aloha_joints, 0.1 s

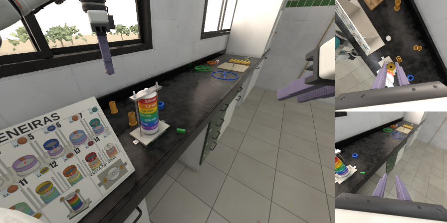R joints 129 42 -93 118 -98 77 68, 510 -105 1227, 73 16 -67, 21 -98 0, 30. L joints 134 45 -116 55 -69 113 149, 495 434 1222, 0 0 -100, 61 79 0, 29. Torso joints 377. Base. Head 25 34. Camera 150 38 1364, 75 35 -57, 43 -90 0
[2.345, 0.785, -2.027, 0.955, -1.207, 1.975, 2.605, 0.23, 2.244, 0.726, -1.619, 2.052, -1.705, 1.336, 1.189, 0.23, 0.377, 0.000, 0.000, 0.000, 0.441, 0.601]

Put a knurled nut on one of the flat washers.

[2.348, 0.791, -2.027, 0.961, -1.208, 1.973, 2.606, 0.19, 2.246, 0.725, -1.619, 2.052, -1.704, 1.338, 1.190, 0.23, 0.377, 0.007, 0.000, -0.089, 0.439, 0.600]
